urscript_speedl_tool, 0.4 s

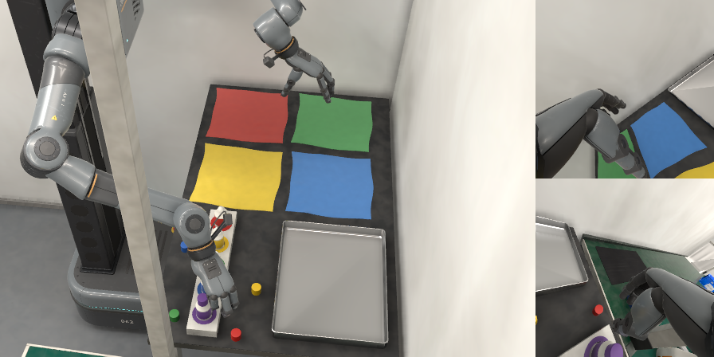R -76 1345 844, 1 100 0, 49 0 -87, 36, tips 16 20 123, 26 73 125, 6 73 124, -13 41 67. L 131 1148 1364, 0 100 0, -100 0 9, 96, tips 17 13 122, 29 -106 123, 6 -107 125, -18 -107 121. Base. Camera 1492, 2 74 68, 100 -2 0

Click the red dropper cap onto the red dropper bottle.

speedl(in_tool([0.021, 0.038, 0.001, 0.00, -0.01, 0.70]), a=5) # right
rq_move(158) # right
set_thumb([0.000, 0.000, 0.000]) # right
set_index([0.000, 0.000, 0.000]) # right
set_middle([0.000, 0.000, 0.000]) # right
set_ring([0.000, 0.000, 0.000]) # right
speedl(in_tool([0.000, 0.000, 0.000, 0.00, 0.00, 0.00]), a=5) # left
rq_move(0) # left
set_thumb([0.000, 0.000, 0.000]) # left
set_index([0.000, 0.000, 0.000]) # left
set_middle([0.000, 0.000, 0.000]) # left
set_ring([0.000, 0.000, 0.000]) # left
set_base([0.000, 0.000, 0.000])
